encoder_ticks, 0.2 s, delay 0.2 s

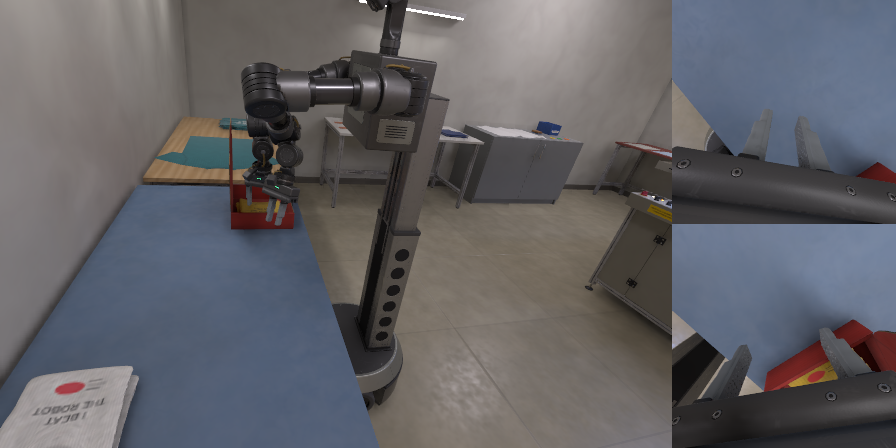R joints 81 -6 -114 85 -66 -7 113, 444 22 172, 0 0 -100, 93 -36 0, 80. L joints 89 11 -128 122 -74 -27 68, 406 199 201, 21 21 -95, 72 -70 0, 28. Torso joints 937. Base. Camera 457 1174 714, -23 -86 -46, -97 19 12
2973,1976,750,3012,1293,1971,3330,80,3064,2175,596,3441,1202,1738,2827,28,937,0,0,2048

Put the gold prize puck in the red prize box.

2973,1976,751,3014,1293,1970,3331,80,3065,2174,596,3443,1201,1738,2831,28,937,0,0,2218
